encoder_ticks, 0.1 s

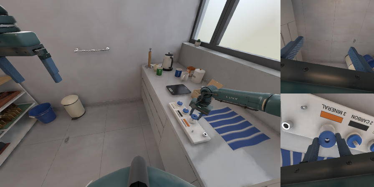R joints 85 53 -109 76 -87 67 -108, 514 -376 93, 0 0 -100, 76 65 0, 40. L joints 143 61 -113 103 -60 108 -138, 379 316 461, 0 0 -100, 0 100 0, 110. Torso joints 464. Base. Camera 116 -1 605, 79 -1 -62, -1 -100 0
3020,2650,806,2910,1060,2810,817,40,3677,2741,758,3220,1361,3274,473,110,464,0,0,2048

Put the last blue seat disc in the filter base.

3028,2642,780,2902,1073,2793,814,30,3677,2742,758,3221,1360,3274,473,110,465,0,0,2048
